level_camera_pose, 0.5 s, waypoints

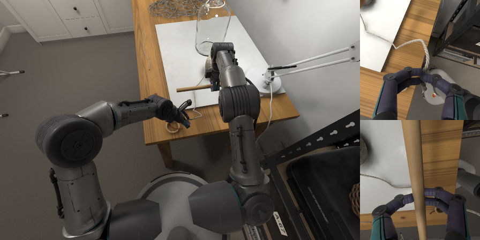R 137 515 435, 1 100 1, 16 1 -99, 11, tips 0 -12 84, 8 10 84, -8 10 84. L 27 514 279, 50 84 22, 40 0 -92, 0, tips 0 8 85, 8 -1 85, -8 -3 85. Camera 1412, 0 88 47, 100 0 0
R534629359501600501516501401011t500500500i500500500m500500500 L507628320550584522540500408000t500500500i500500500m500500500

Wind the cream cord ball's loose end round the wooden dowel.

R534629359501600500520500402000t500509494i500492495m500491495 L507600326541584536567500425000t500497498i500503498m500502499
